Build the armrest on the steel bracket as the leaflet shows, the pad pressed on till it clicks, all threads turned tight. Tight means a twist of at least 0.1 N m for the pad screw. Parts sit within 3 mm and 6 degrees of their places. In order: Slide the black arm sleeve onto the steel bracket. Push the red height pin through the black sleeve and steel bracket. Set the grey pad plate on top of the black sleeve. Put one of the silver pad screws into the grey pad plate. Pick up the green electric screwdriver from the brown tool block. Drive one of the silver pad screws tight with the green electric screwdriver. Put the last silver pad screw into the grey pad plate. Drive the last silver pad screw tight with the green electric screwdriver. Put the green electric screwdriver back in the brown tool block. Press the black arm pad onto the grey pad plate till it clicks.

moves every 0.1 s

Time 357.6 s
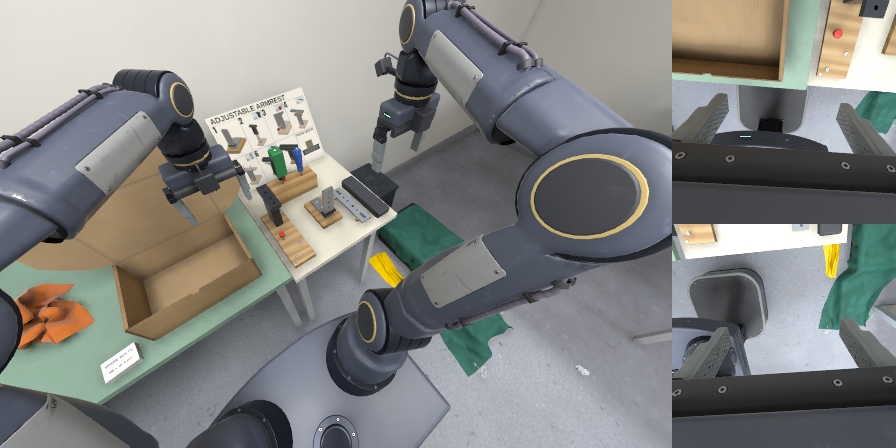C553 R532583356500600500580500560110e552534280 L437598332500600500580500560110e430539254

R500499498 L500499498
B499497503
B497488511
B493477522
B490466532
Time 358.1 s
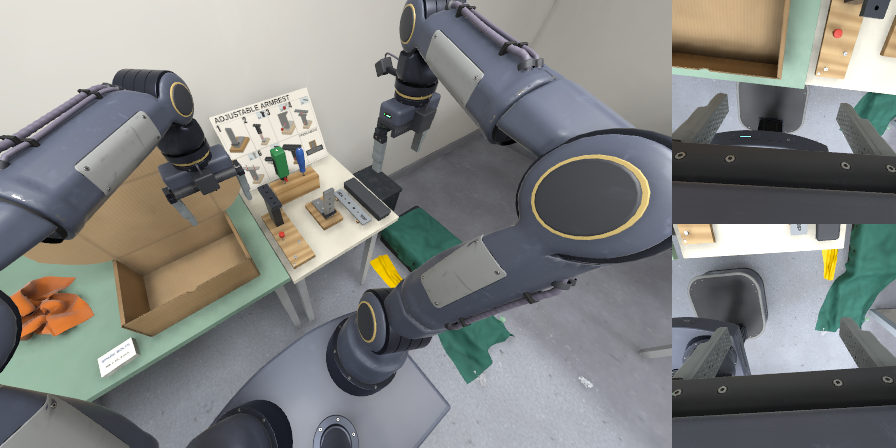C553 R533583355500600500580500560110e552534279 L437598332500600500580500560110e429539254

B488456541
B487448549
B486442555
B485439558
B484437560
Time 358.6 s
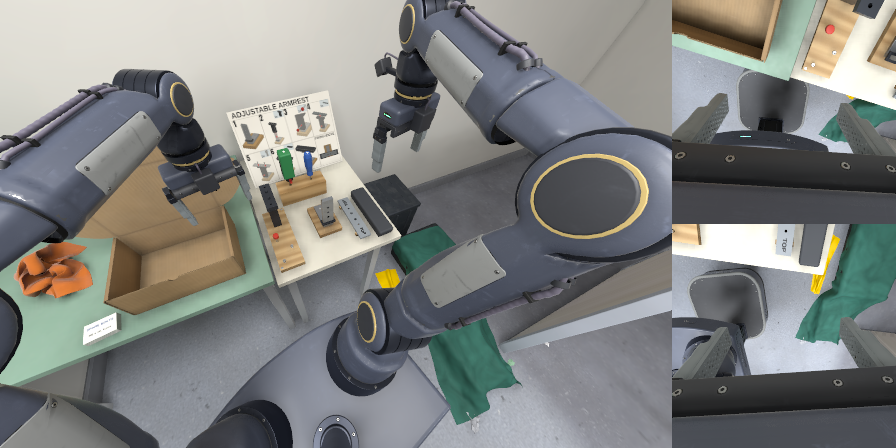C553 R532583356500600500580500560110e550534278 L437598332500600500580500560110e427539254

B485437560
B486442555
B486445552
L499500499 B488453545
B490462536
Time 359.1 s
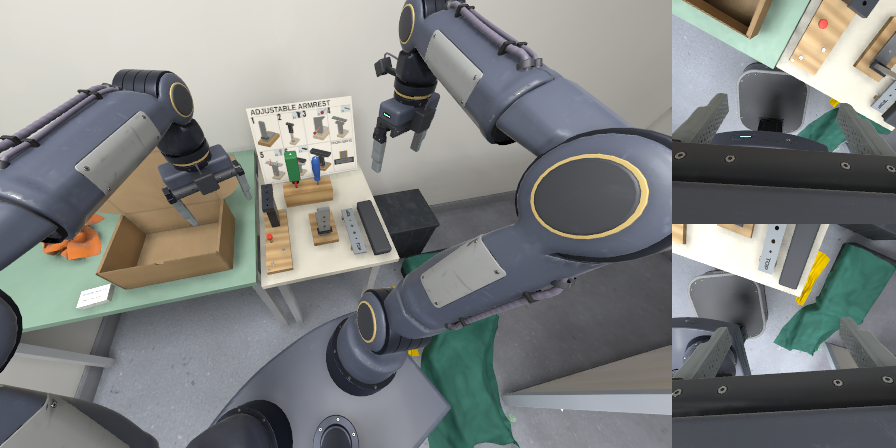C553 R532583356500600500580500560110e552534280 L437598332500600500580500560110e429539254

B492473525
B495485514
hold
B500499501
B500499501
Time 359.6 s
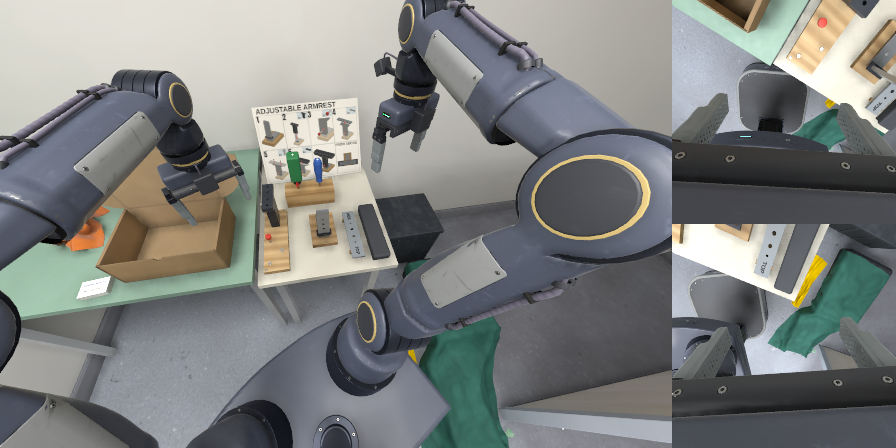C553 R532583355500600500580500560110e553534280 L437598332500600500580500560110e430539254

B500498502
B499497503
B499496504
B498495505
B498494505
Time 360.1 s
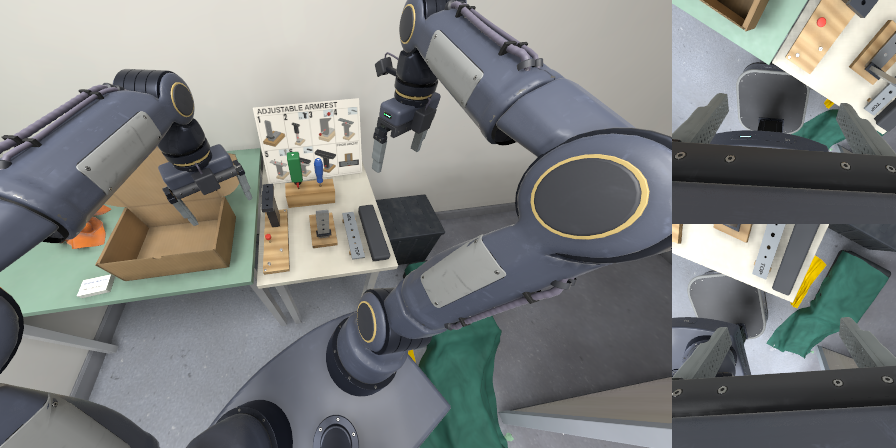C553 R533583355500600500580500560110e552534280 L437598332500600500580500560110e430539254

B498494506
B498493507
B498492507
B498492508
B497492508
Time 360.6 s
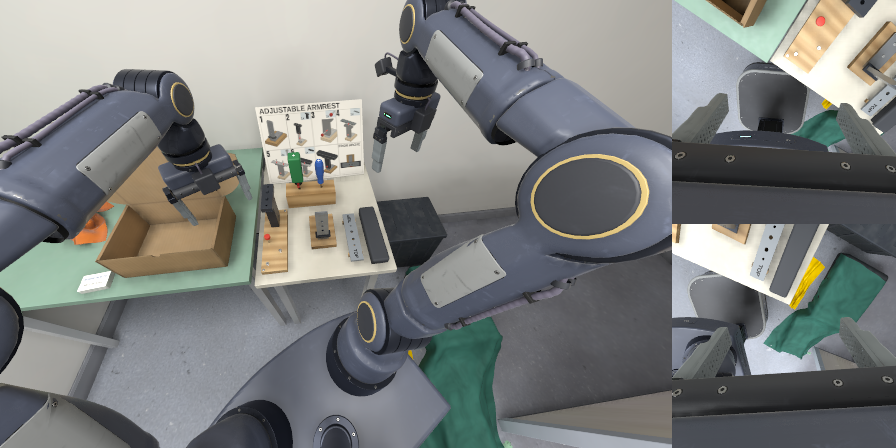C553 R532583355500600500580500560110e552534280 L437598332500600500580500560110e429539254

B497491509
B497490509
B497490510
B497490510
B497489510
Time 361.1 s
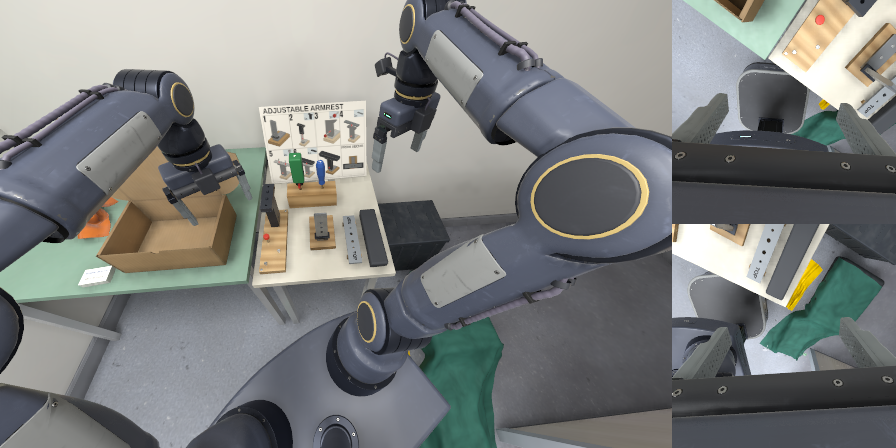C553 R532583356500600500580500560110e552534280 L437598332500600500580500560110e429539254

B497489510
B497490510
B497490509
L499499498 B497490509
B497491509
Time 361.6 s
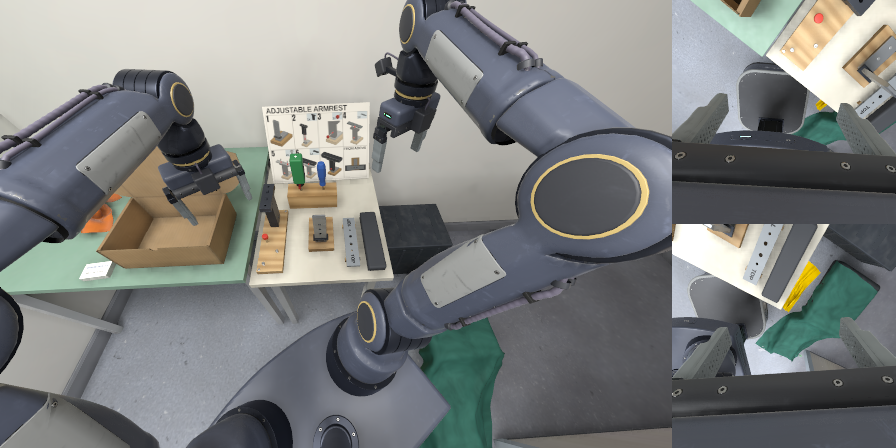C553 R532583355500600500580500560110e552534280 L437598332500600500580500560110e429539254

B497491509
B498491509
B498491508
B498492507
B498493507
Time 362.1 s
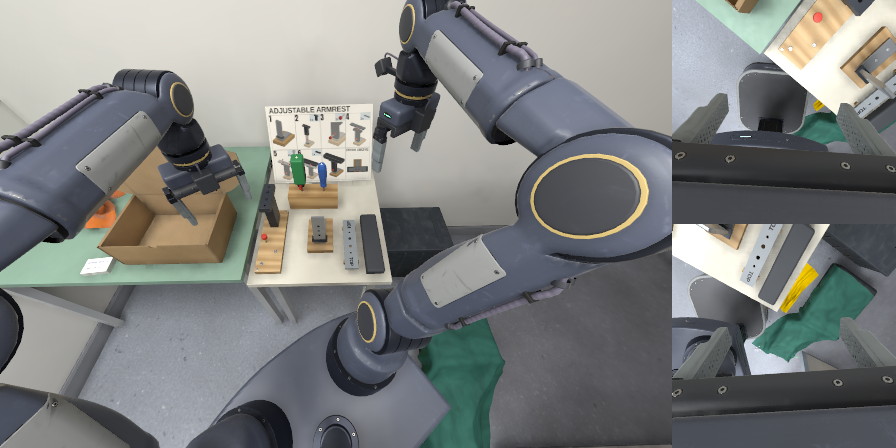C553 R532583356500600500580500560110e552534280 L437598332500600500580500560110e429539254

B498494507
B498494506
B498495505
B499496504
B499496503
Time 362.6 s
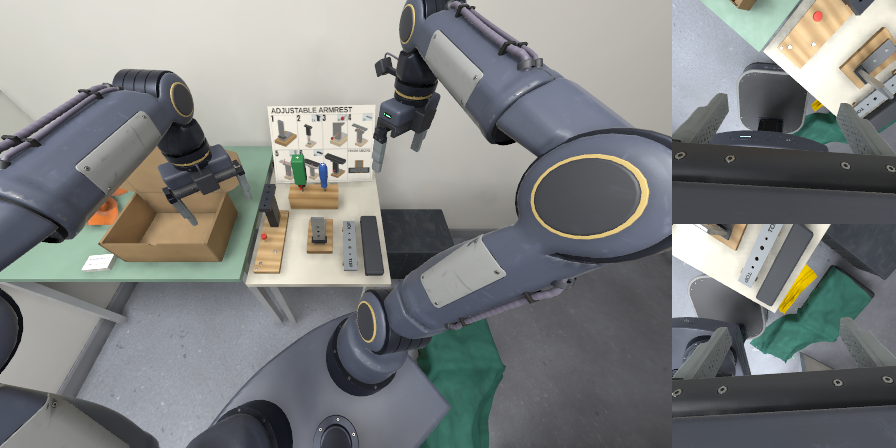C553 R532583356500600500580500560110e552534280 L437598332500600500580500560110e430539254

B499497502
hold
hold
hold
hold
R500499499
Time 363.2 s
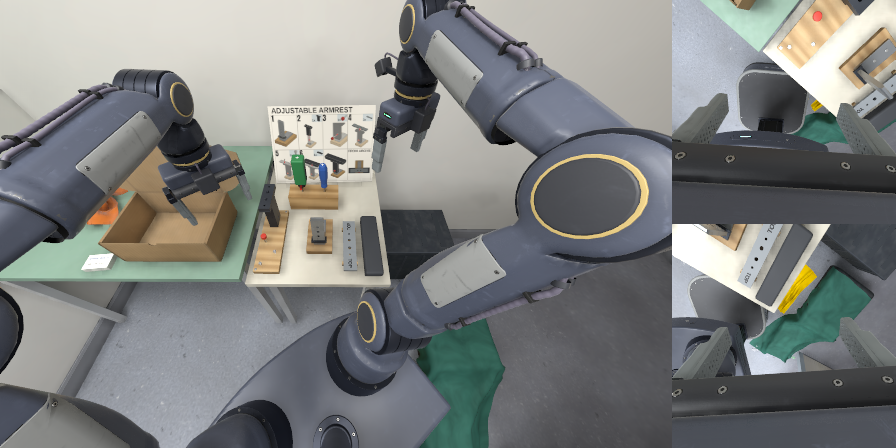C553 R532583356500600500580500560110e552534280 L437598332500600500580500560110e430539254

hold
hold
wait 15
R495508495500503500460 L501504508502503500460
R490518492500508500460 L502509518504506501460
R484529488500512500460 L503515530505510502460
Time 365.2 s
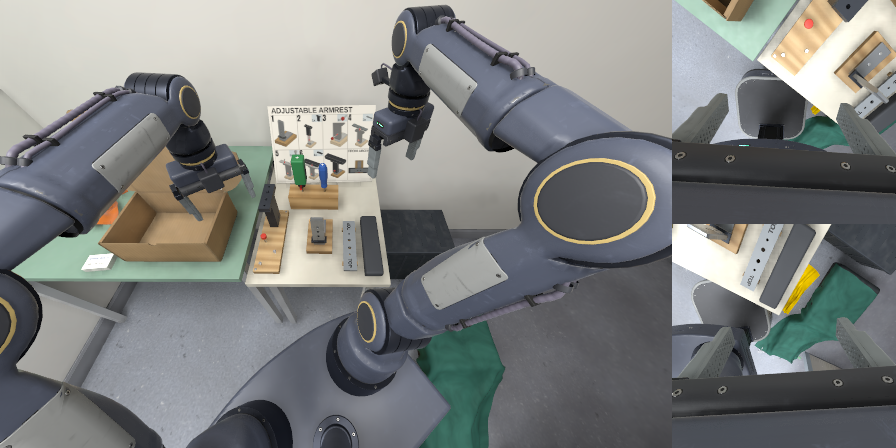C553 R530587354500600500583500555103e552534280 L438600336499600502583499556110e430540257

R480538485500515500460 L505519540507514503500
R478542484500517500466 L505521544509515503460
R477543483501518500500 L506522545509515502473
R477542482501518500500 L505522545509515502500
R478542484500517500500 L505523542509515503500
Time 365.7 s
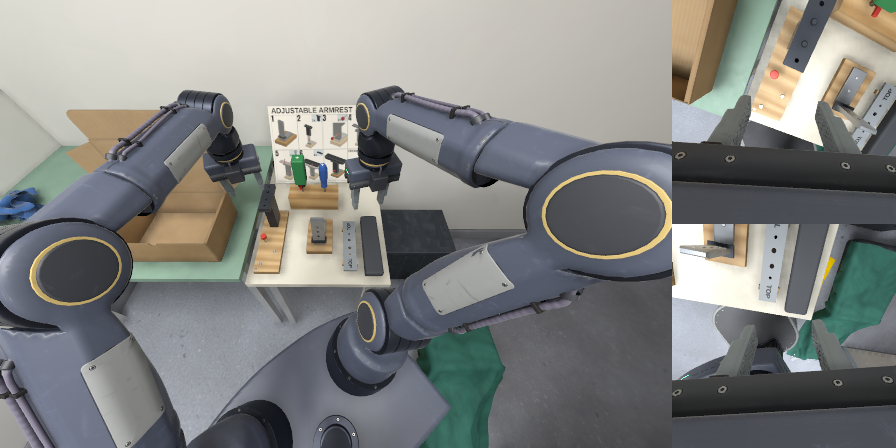C553 R517612345501600500597499523055e553534278 L441613362498598518596497529065e433550272

R478546489500517501500 L505526539509516503500
R480551494500516501500 L504530535509516503500
R486552506500513500500 L502532526509514502500
R493552518500509500500 L501531518508512502500
R499550527 L500524511506508501500
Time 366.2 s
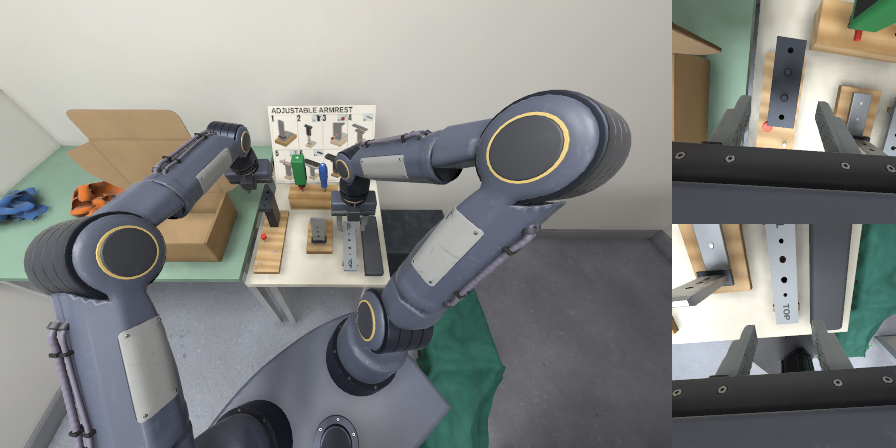C553 R510640349501600499600499500055e549535296 L442630377500595532600499503065e432560282

R503548529501501501500 L501515506504505501500
R504546520 L500507501
R502542509 L500501499
R501531503
R501520501
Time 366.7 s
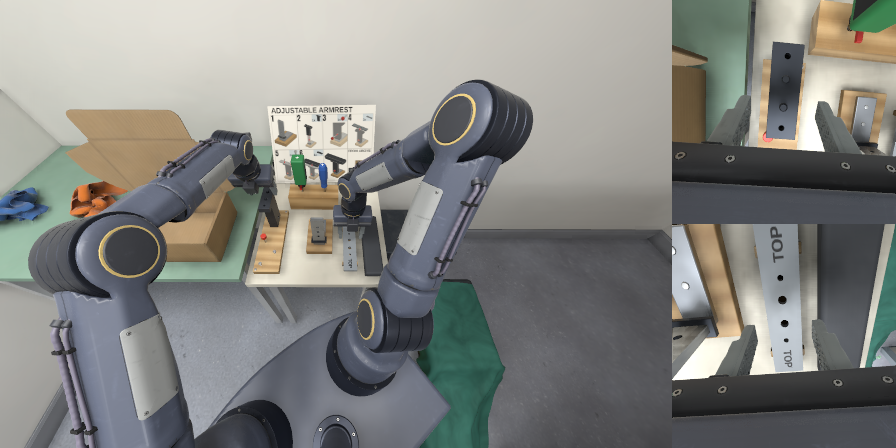C553 R511662356500600500600500500055e545542319 L442633379500594534600500500065e431561282

R501508500
R500501499
R500499499
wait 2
L500499498500501500500
R500498498
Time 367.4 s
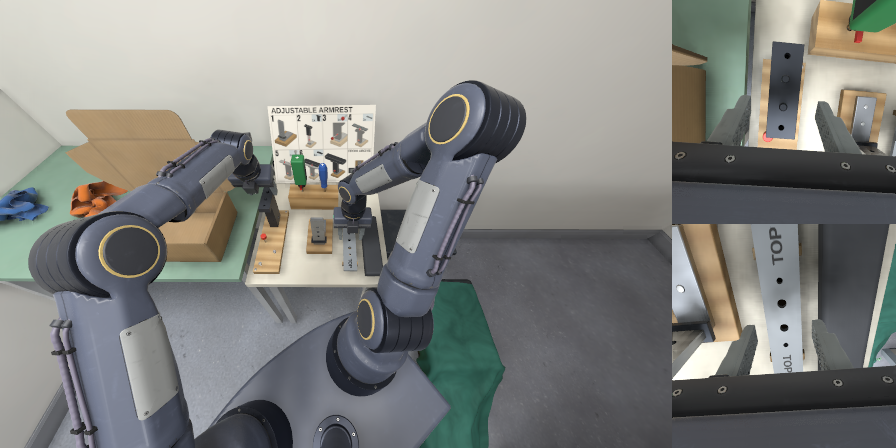C553 R511664357500600500600500500055e544543321 L442633378500594534600500500065e431561282

hold
L500499499
hold
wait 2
R499509499 L500510502
R499519499 L500520506500499500500
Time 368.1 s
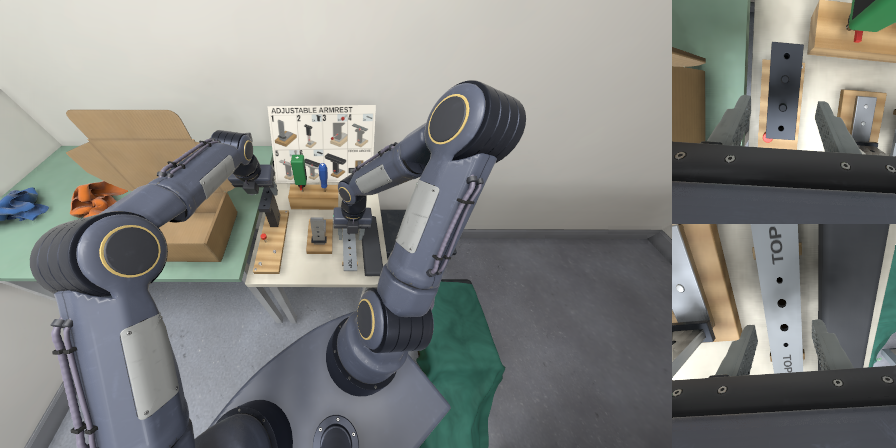C553 R511665357500600500600500500055e544544322 L442634379500594534600500499065e431562283

R499523499e496513521 L499525508
R499521499 L500522508
R500517498 L500517505
R500511498 L500511502
R500505499 L499505501
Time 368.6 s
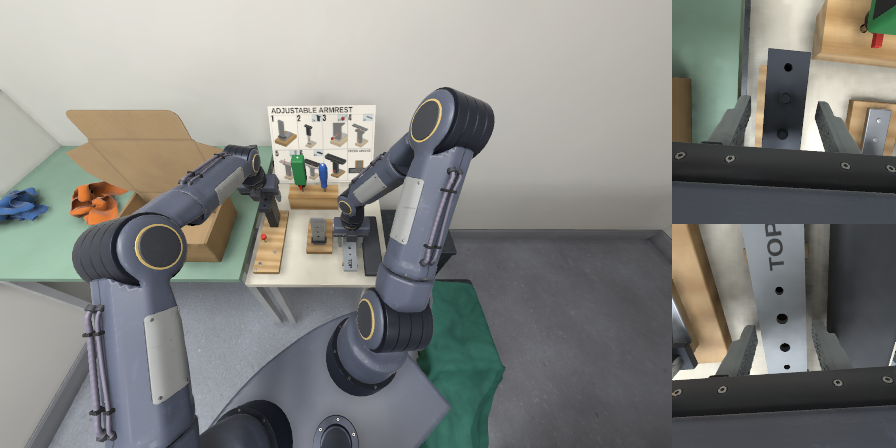C553 R511676356500600500600500500055e541549330 L442645383500594534600500500065e432568288

hold
hold
R500499499500500500478 L500499498500500500460
hold
hold
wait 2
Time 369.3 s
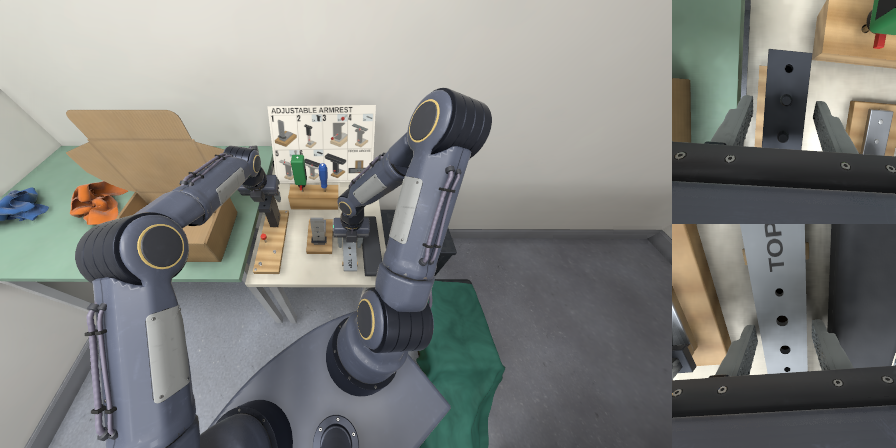C553 R511676356500600500600500500055e541550331 L442646383500594534600500500053e432569288

hold
hold
L500499499
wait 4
L500498498
hold
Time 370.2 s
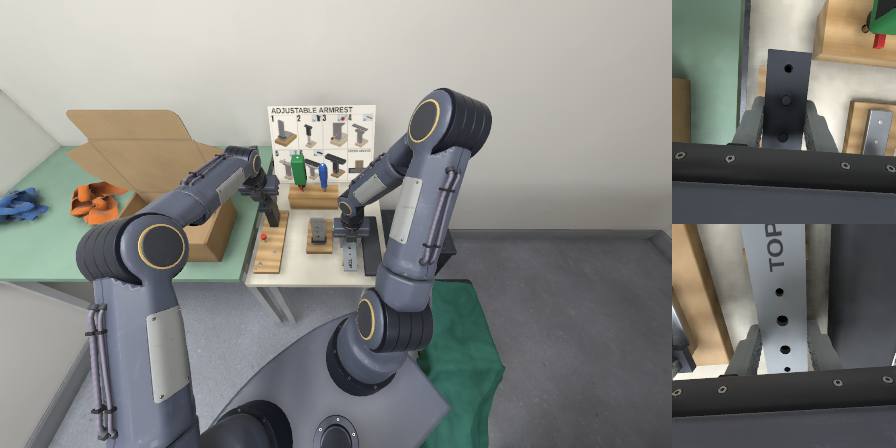C553 R511676356500600500600500500043e541550331 L442646383500594534600500500036e432569288

L500498498
hold
hold
R500490499 L500485498
R500480499 L500472498500501500500
R499470498 L506461495501507500500
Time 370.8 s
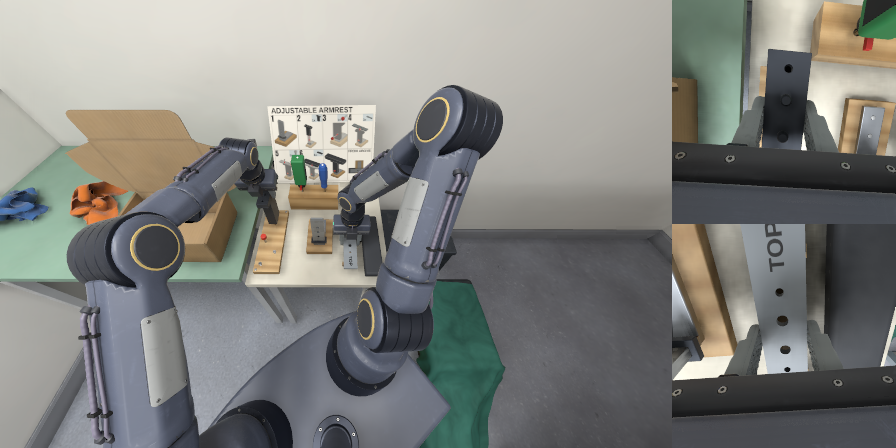C553 R511672356500600500600500500043e543548328 L442640383500594534600500500036e432567287

R500460498 L513456491500515500500
R500449499 L521456487500525500500
R499441499 L527459484500532500500
R499439498 L529462482500535499500
R500438498 L530463482500536499500
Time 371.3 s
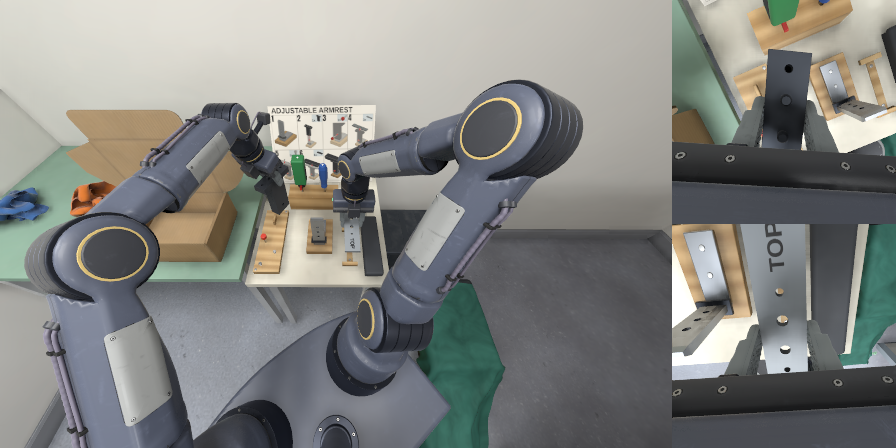C553 R511641356500600500600500500043e548537306 L456616375518594528585500447036e430561282

R503437495 L531465480500537500500
R507442490 L532470479501536500500
R513456483 L535479477501536500500
R518469477 L538487475500537500500
R517481479 L539496474500535500500
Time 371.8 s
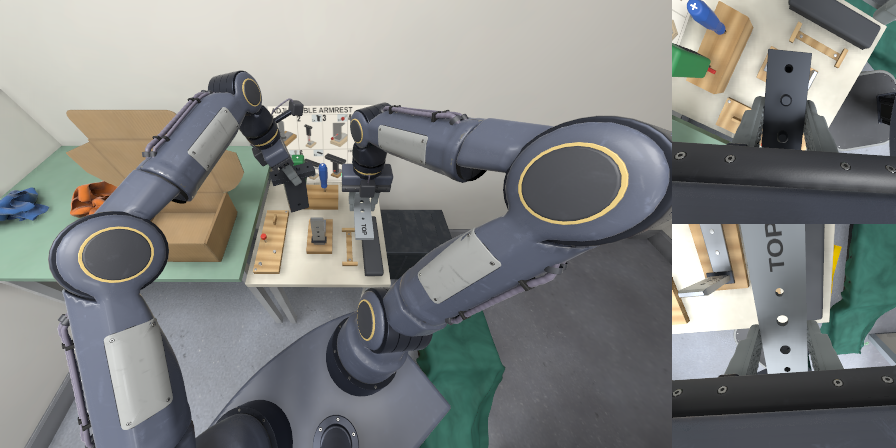C553 R517617349499600500600501500043e551534284 L475605364532594511531500405036e433561283

R512488486 L537501475500532500500
R505495493 L527503480500524500500
L517502487500515500500
L508500492500507500500
L502499497500502500500
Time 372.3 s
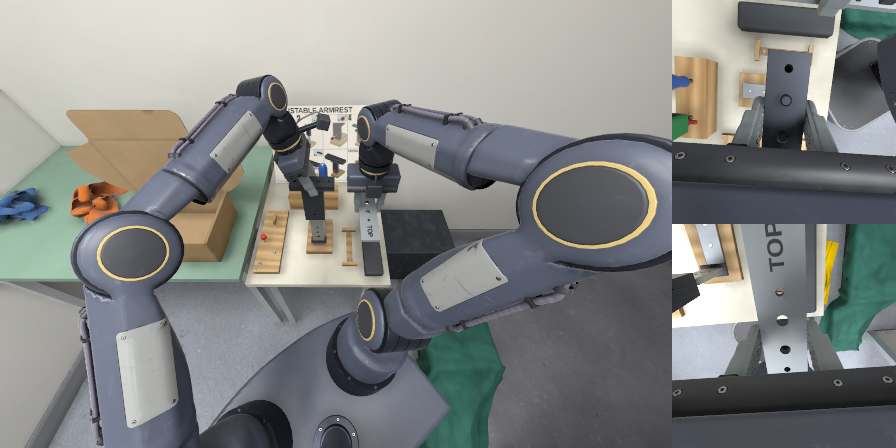C553 R519615346500600500600500500043e551534279 L486606356533594500500500400036e437562284

R500499498
hold
hold
hold
L500502498
L501505499500499499500
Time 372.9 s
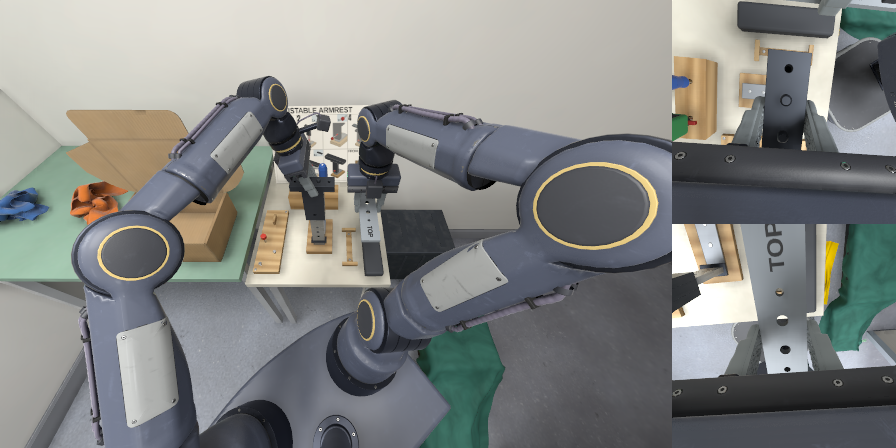C553 R519616346500600500600500500043e552534279 L486607357534594500500500400036e437562284

L501508499
L500510498
L500512498
L500514498
L500522498
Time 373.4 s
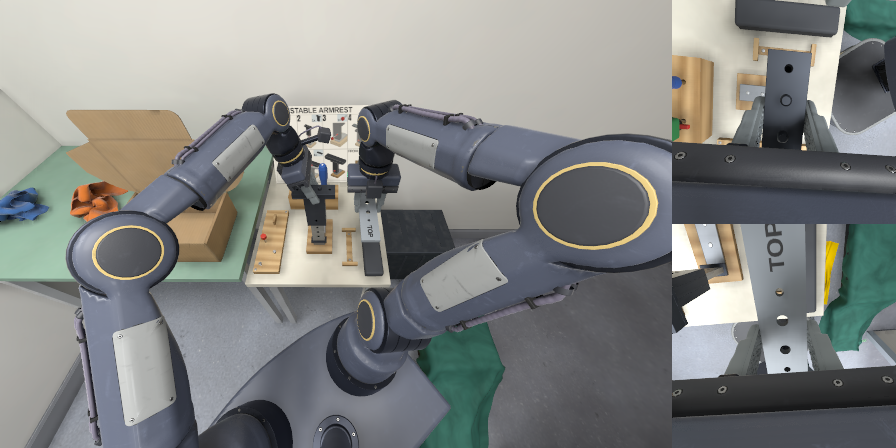C553 R519616346500600500600500500043e552534279 L486615357534594500501500400036e435563285

L499531499
L500536499
L500536499
L500530498
L499523498
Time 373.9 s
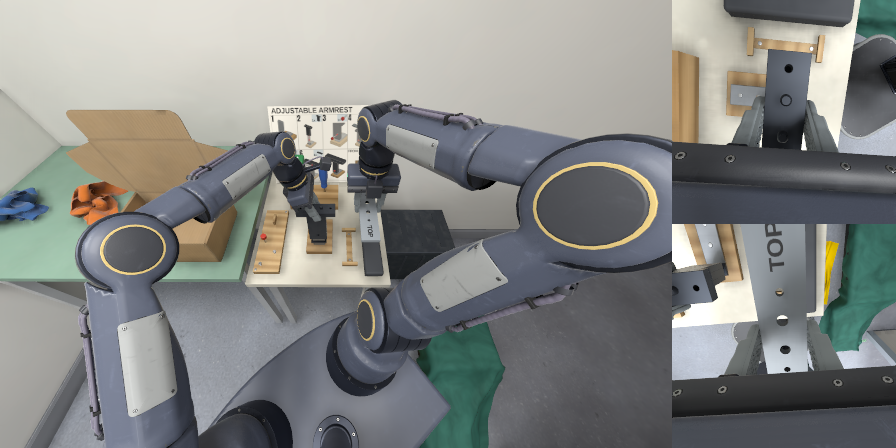C553 R519616346500600500600500500043e552534279 L486633357534594500500500400036e432567287

L500516498
L500512499
hold
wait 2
L500500499500500500520
hold
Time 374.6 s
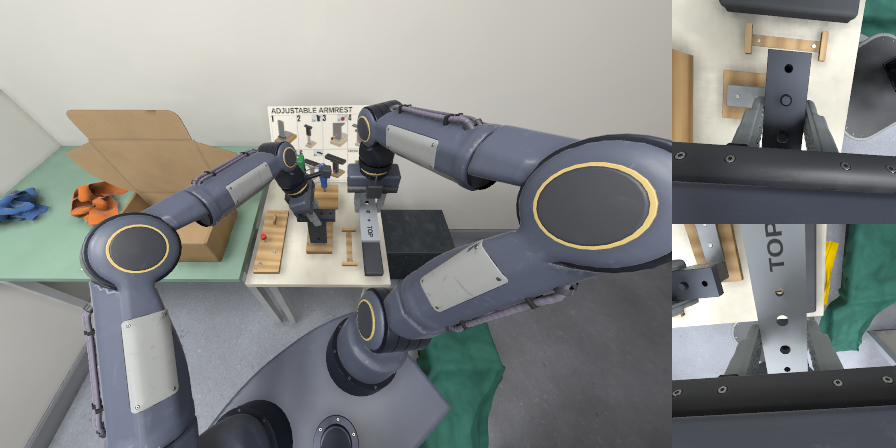C553 R519616346500600500600500500043e552534279 L486638357534594500500500400036e431568288

hold
hold
hold
hold
L497493498
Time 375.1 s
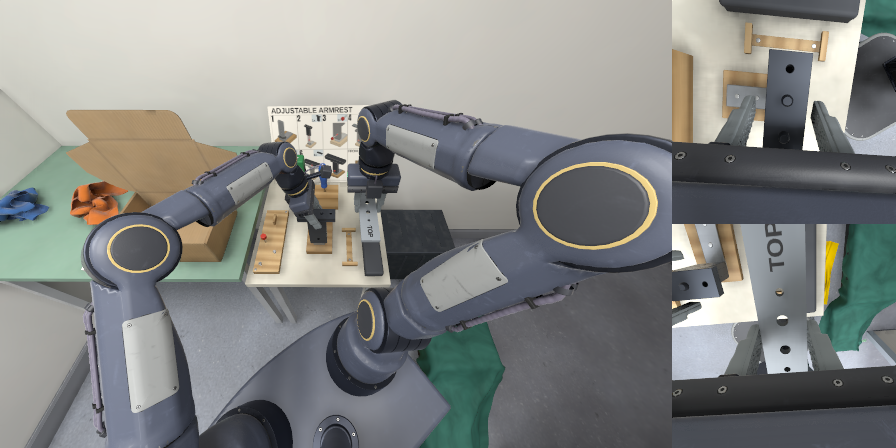C553 R519616346500600500600500500043e552534279 L486638357534594500500500400056e431568288

L493481498
L482473499501497499500
L468473499501492498500
L454483498501486497486e467489481
L444498498502481496500
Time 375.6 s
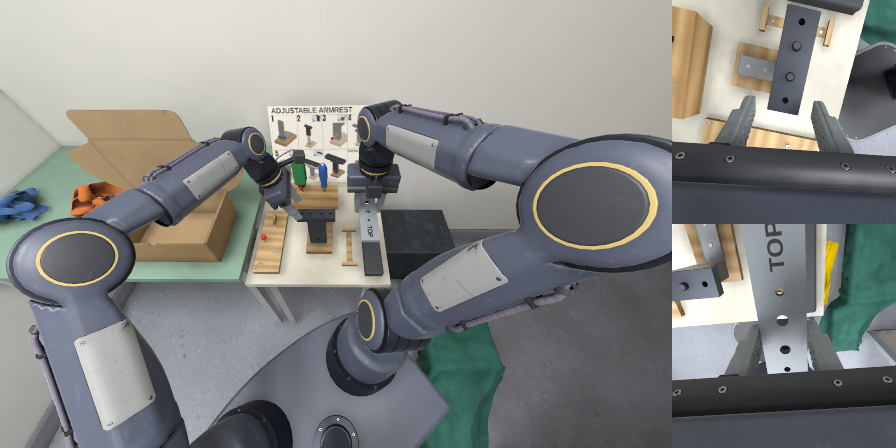C553 R519615346500600500600500500043e551534279 L469627357537593507516501401056e422563281

L440510499502477496500
L441515500502476496500
L445523501502475495500
L457535502502475495500
L470544504502476496500
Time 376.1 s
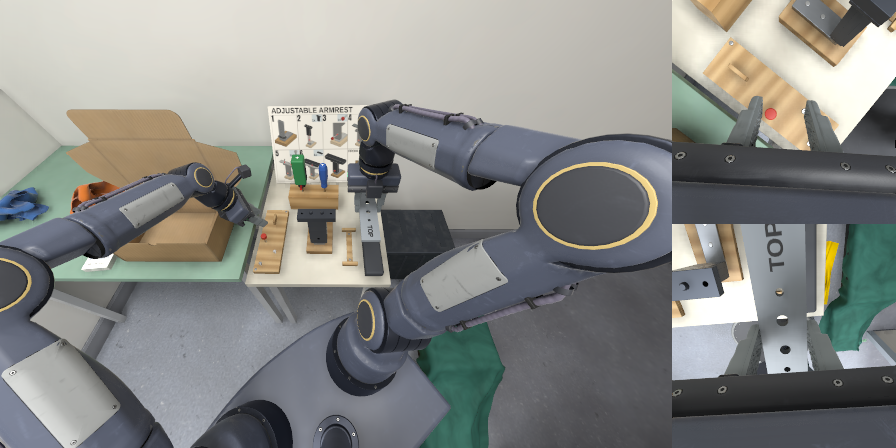C553 R519615346500600500600500500043e552534279 L442642358536589528560501420042e405561270

L485546505502479496500
L493540505502483497500
L496529503501488498500
L499515501501494499500
L500505500
